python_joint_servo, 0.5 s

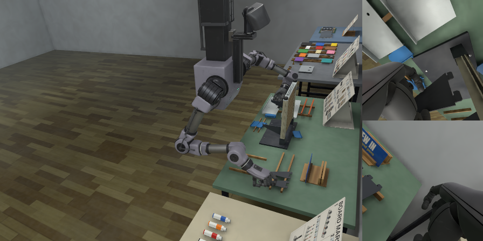R joints -31 8 132 -1 -49 0, 351 -303 86, 26 -11 -96, 96 11 25, 29, tips 15 16 109, 24 77 109, 5 44 74, -11 40 66, -27 37 60. L joints -29 79 76 129 -92 76, 229 515 138, 2 -100 -8, 37 -7 93, 20, tips 15 -22 108, 23 -70 110, 5 -43 68, -12 -41 60, -27 -39 55. Torso joints 432. Base. Camera 590 -1372 1095, -47 73 -49, 87 49 -10
right.servo_j([-0.548, 0.141, 2.303, -0.013, -0.849, -0.004])
right.gripper.move(0.029)
right.move_thumb(0.015, 0.016, 0.109)
right.move_index(0.024, 0.077, 0.109)
right.move_middle(0.005, 0.044, 0.074)
right.move_ring(-0.011, 0.040, 0.066)
right.move_little(-0.027, 0.037, 0.060)
left.servo_j([-0.499, 1.380, 1.332, 2.249, -1.607, 1.326])
left.gripper.move(0.020)
left.move_thumb(0.015, -0.022, 0.108)
left.move_index(0.023, -0.070, 0.110)
left.move_middle(0.005, -0.043, 0.068)
left.move_ring(-0.012, -0.041, 0.060)
left.move_little(-0.027, -0.039, 0.055)
torso.move(0.432)
base.move(0.000, 0.000, 0.000)

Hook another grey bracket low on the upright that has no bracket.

right.servo_j([-0.549, 0.142, 2.302, -0.013, -0.847, -0.004])
right.move_index(0.024, 0.076, 0.110)
right.move_ring(-0.012, 0.040, 0.066)
right.move_little(-0.027, 0.037, 0.059)
left.servo_j([-0.434, 1.272, 1.325, 2.184, -1.626, 1.306])
left.gripper.move(0.005)
left.move_thumb(0.016, -0.025, 0.107)
left.move_index(0.023, -0.066, 0.108)
left.move_middle(0.005, -0.044, 0.066)
left.move_ring(-0.012, -0.042, 0.059)
left.move_little(-0.027, -0.039, 0.054)
